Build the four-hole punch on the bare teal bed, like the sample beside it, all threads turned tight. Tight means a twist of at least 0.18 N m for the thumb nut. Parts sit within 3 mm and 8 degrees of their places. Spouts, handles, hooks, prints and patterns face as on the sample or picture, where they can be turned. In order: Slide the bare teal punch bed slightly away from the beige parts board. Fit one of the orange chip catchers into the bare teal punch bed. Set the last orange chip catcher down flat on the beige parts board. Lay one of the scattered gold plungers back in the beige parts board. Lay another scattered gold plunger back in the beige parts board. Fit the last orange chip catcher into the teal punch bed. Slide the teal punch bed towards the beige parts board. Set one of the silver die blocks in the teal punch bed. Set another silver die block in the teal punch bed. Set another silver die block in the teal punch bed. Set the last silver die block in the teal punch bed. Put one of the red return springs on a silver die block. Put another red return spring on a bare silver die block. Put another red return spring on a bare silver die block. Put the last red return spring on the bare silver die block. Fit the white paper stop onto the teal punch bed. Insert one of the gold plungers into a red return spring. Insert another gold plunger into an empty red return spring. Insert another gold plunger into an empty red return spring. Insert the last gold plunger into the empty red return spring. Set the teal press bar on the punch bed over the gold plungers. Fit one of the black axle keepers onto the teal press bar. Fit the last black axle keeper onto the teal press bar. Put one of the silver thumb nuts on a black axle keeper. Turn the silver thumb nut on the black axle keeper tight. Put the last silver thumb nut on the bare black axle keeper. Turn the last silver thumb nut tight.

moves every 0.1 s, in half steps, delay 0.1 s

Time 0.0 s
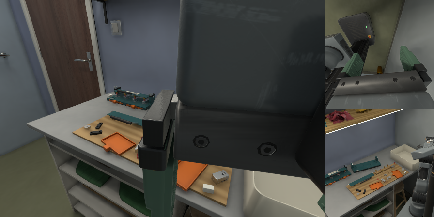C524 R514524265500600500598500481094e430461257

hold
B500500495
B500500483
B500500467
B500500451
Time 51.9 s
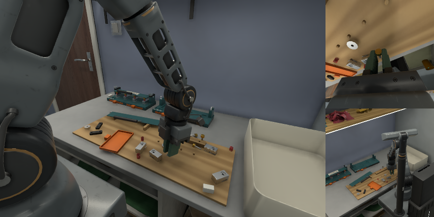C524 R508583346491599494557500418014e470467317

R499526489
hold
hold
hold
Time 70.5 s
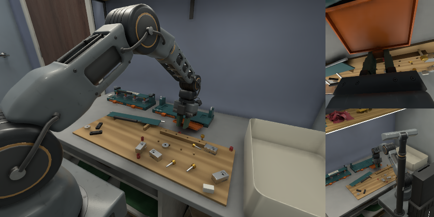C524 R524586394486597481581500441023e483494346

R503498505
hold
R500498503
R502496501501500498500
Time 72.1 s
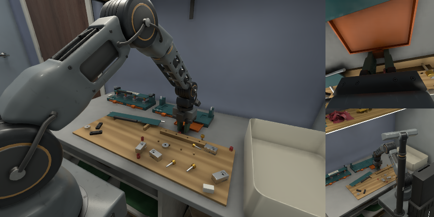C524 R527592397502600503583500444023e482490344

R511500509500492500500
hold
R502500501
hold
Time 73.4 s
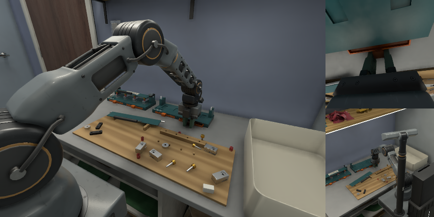C524 R534592408502600502585499447023e486501350

R506500512
hold
hold
R499500502500500500510
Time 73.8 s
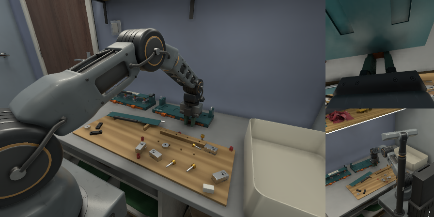C524 R536593410502600502585500447023e487504351

R499500502500500500507
hold
hold
hold
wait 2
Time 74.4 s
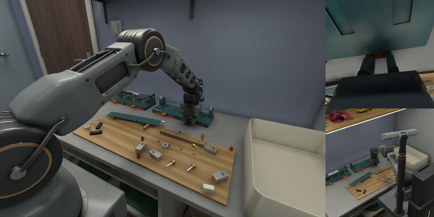C524 R536593411502600502585500447030e487504351

hold
R501500498
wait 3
R500476500
R500448500
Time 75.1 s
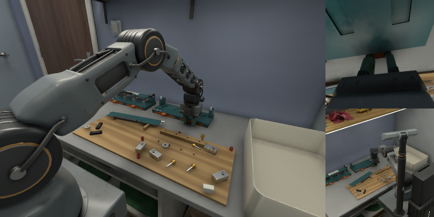C524 R536592410502600502585500447030e487504351

R500422500
R503410502503500500500
R521410512512500494500
R545422523521500486500
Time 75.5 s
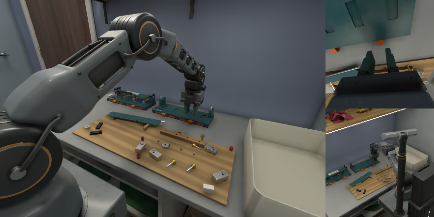C524 R537575411503600505585500447030e484497348

R570450535526500483500
R586472545528500484500
R594490549528500484500
R591498546529500482500
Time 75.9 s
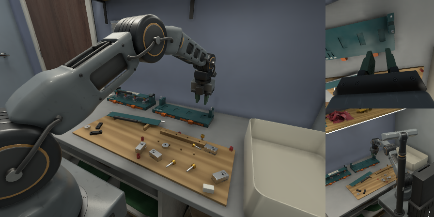C524 R553565419514596523585500447030e487498346

R576504540528500481500
R558510530526500483500
R530508516517500488500
hold
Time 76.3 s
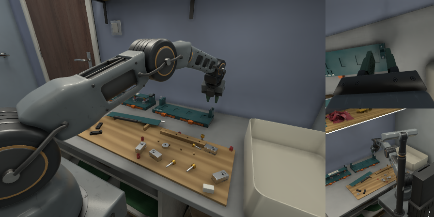C524 R567566426526588541585500448030e494509348

hold
hold
hold
R499502502
hold
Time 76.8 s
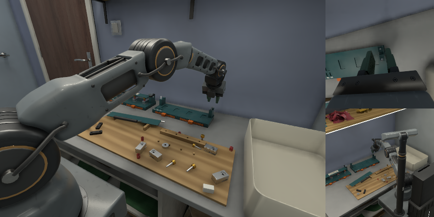C524 R568566427527587542585499447030e494509347

hold
hold
R500518500
R500536500
R500550500
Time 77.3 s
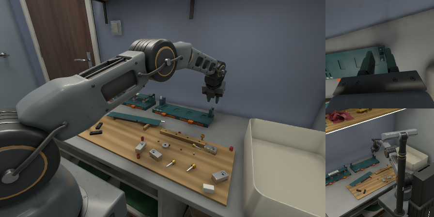C524 R567569427527587542585499447030e494510348

R500552500
R498556499
R500552500502500501500
R500542500
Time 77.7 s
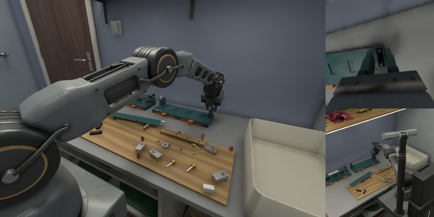C524 R567579427527587542585499448030e495514349

R501530498
R500516500
hold
R500498500
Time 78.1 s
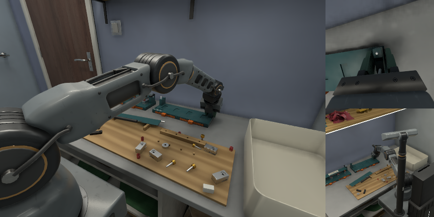C524 R567586427526587543585500448030e496517349

R500498500500500500477
hold
hold
hold
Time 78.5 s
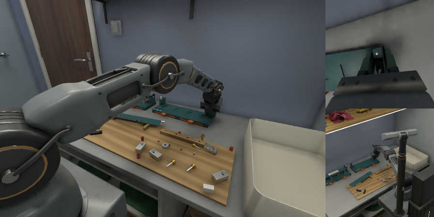C524 R567586427526587543585500447026e496517349

hold
hold
hold
hold
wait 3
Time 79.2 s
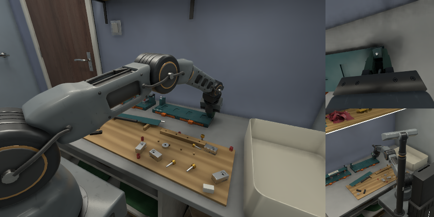C524 R568586427526586543585500448016e496517349

R499498502
R499498502499500502500
hold
hold
R495498493
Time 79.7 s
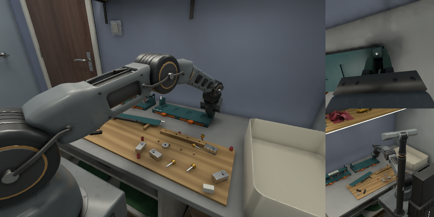C524 R568586427526586543585500448016e496517349

R490498487499500502500
R482498481
R479498475
R474498469499494502500
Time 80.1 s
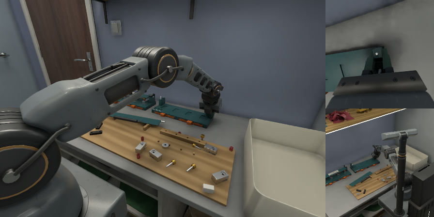C524 R566586424528586542584500446016e495513348

R467498464
R463498460
R463498460
R469498465496484505500
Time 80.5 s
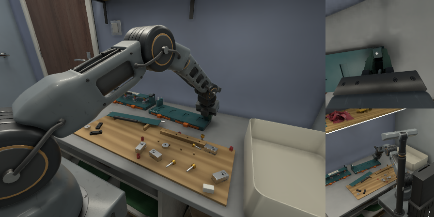C524 R560586418530586542582500443016e492503345

R474498469
R479498475
R481498482
hold
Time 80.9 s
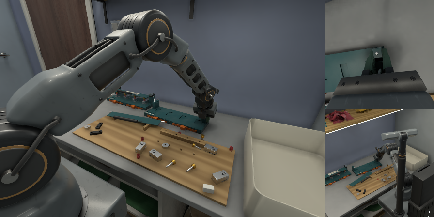C524 R556586413528586543584500445016e490497342

R492498494
hold
R495498496
hold
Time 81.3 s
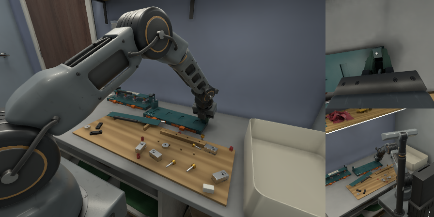C524 R555586412528586544584500446016e490496342

R497498498496490502500
R497498498
R497498498496490502500
hold
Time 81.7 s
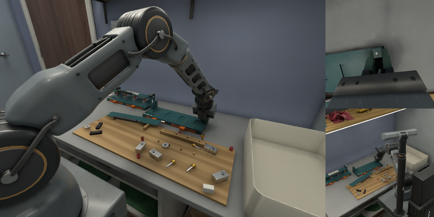C524 R555586412527586544585500448016e490496342

hold
R497498498498494503511
hold
hold
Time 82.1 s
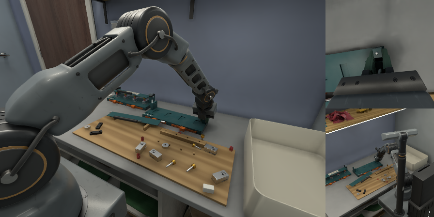C524 R555586412526586544586500449017e490496342

hold
hold
hold
hold
R500476500
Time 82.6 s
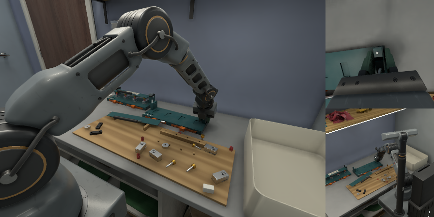C524 R555586412524586544587500451027e490496342

R500448500
R500422497
R493412492497500500527
R471428469492502504500
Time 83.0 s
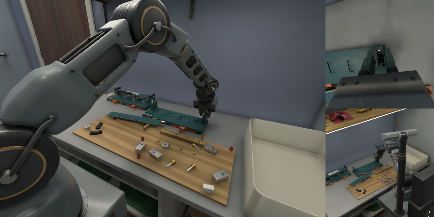C524 R555576411524587544587500451027e488491339

R445456444487506507500
R431484430485508509500
R426502426485508509500
R427512425484508510500
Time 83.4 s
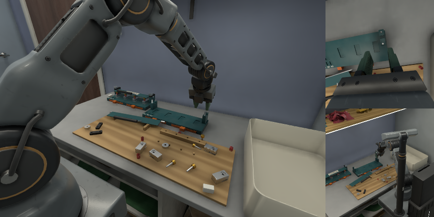C524 R545565401522591536585500448044e479479332

R425514423484510510500
R423516424486510512500
R423518424486508512500
R424520422486508512500
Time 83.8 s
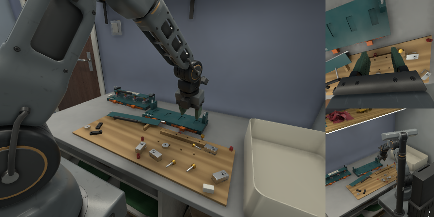C524 R529567385518595525581500442054e470470324

R425520423486508512500
R424520425486508512500
R426522426486508512500
R426524426486508512500
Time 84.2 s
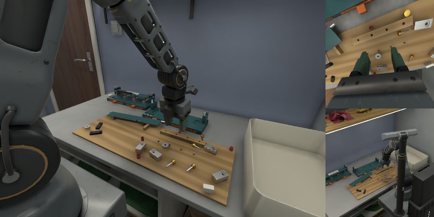C524 R512571368511598514578500437054e462465317

R429526429486508512500
R442530441484508513500
R460530461487508513500
R481520480491506508500
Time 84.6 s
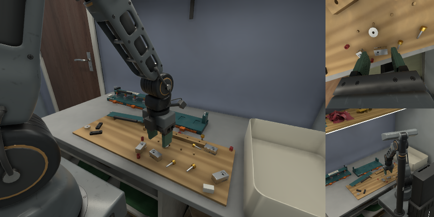C524 R498576354503600504574500432054e457462312

R493506492
hold
hold
R500516503500498500500
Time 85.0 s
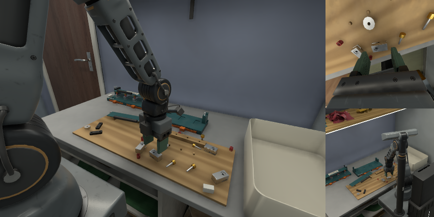C524 R495579351500600500572500430054e458463313

R500530503
R502538501500498500500
R500538500
R500530500
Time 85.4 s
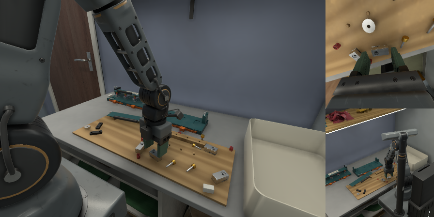C524 R495586351500600500573500431054e463465318

R500522500
hold
hold
R500500500
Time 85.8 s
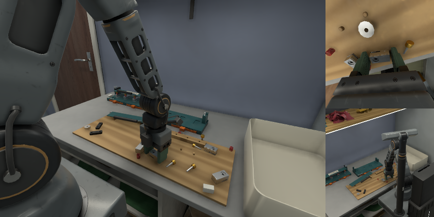C524 R495590351500600500573500431054e465467320

R500500500500500500483
R500500500
hold
hold
hold
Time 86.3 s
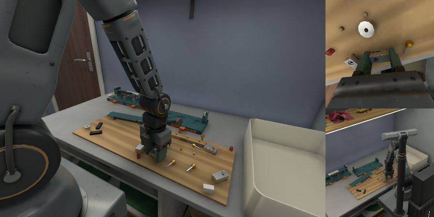C524 R495589351500600500573500431044e465467320

hold
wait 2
R502476501500476500500
R505454509500450500500
R519450540500440500500
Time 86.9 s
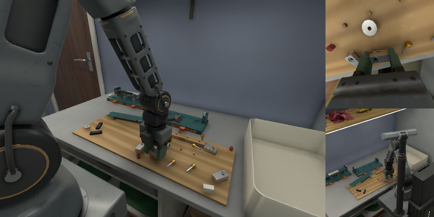C524 R496586352500600500581500441044e464466319

R534460573500440500500
R542478592500440500500
R543494597502442501500
R544502599502442501500
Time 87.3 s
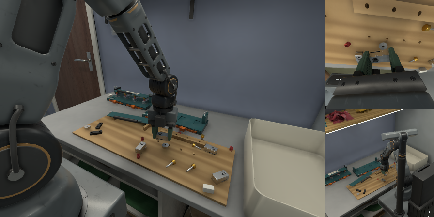C524 R503579367500600499598500482044e464467322

R547502598501442498500
R546502597501442498500
R544502599501442498500
R546504600503440500500
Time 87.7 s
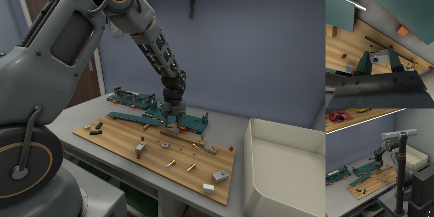C524 R513580388500600499597501526044e471476335

R546504600503440500500
R547504598501442498500
R545508592501442498500
R534516573500440500500
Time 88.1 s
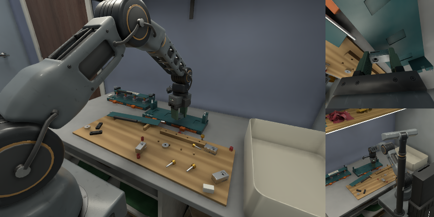C524 R523581410500600499576501565044e478490347

R523522549500444500500
R511514524503468500500
R505504507503490500500
hold
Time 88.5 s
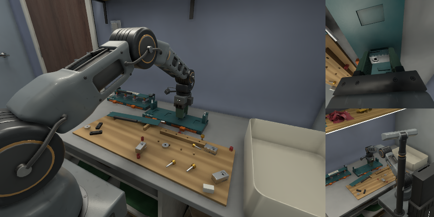C524 R527584419499600500551500586044e482503354

hold
R498502499
R498506499
R498508499
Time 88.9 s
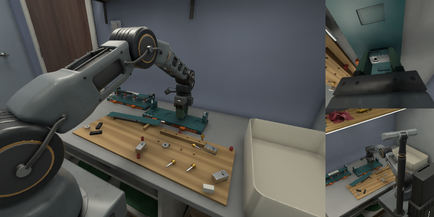C524 R527585419500600500552500586044e482503354

R500508500
R500510500
R500512500
R500514500
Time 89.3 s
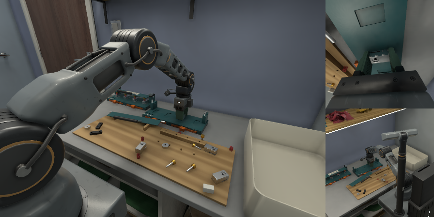C524 R527587419500600500552500586044e482504355

R500520500
hold
hold
R498518499
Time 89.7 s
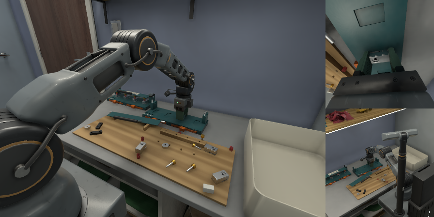C524 R527587419500600500551500586044e482504355

hold
R498520499498500499490
R498522499
R498526499499500502500
R498530499
R498534499
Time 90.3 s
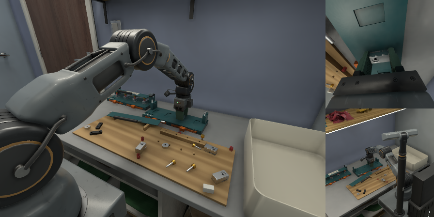C524 R527587419501600500551499586044e482504355

R498538499
R498542499
hold
hold
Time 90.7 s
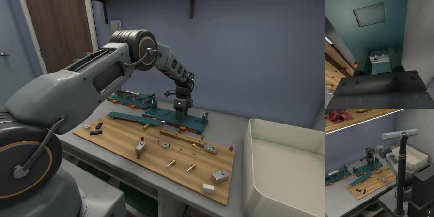C524 R527588419501600501551499586044e482504355

R498542499
R498546499
R498548499
R498552499
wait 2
R498536499
R498520499
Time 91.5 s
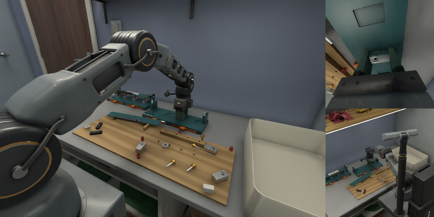C524 R527588419501600500551499586044e482505355

R498510499
R498500499
R498496499
R498494499
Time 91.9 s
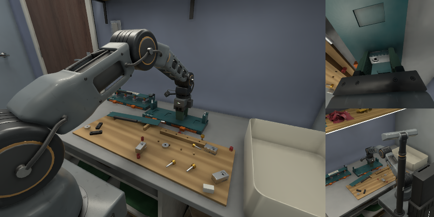C524 R527588419501600500551499586044e482504355

hold
hold
R500498500500500500500
hold
hold
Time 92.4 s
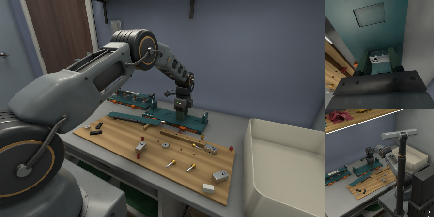C524 R527588419500600500551500586044e482504355

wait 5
R500500500500500500510
R500500500500500500506
hold
hold
hold
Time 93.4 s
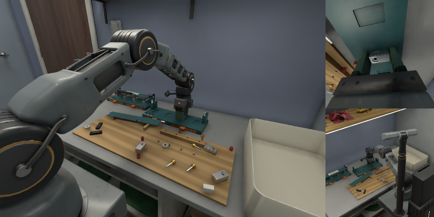C524 R527587419500600500551500586054e482504355

hold
hold
hold
hold
hold
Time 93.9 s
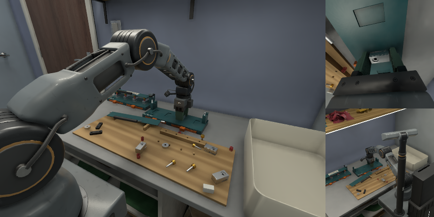C524 R527588419500600500551500586050e482504355

R500472497
R500448490
R512446459499504502500
R524464425499508502482
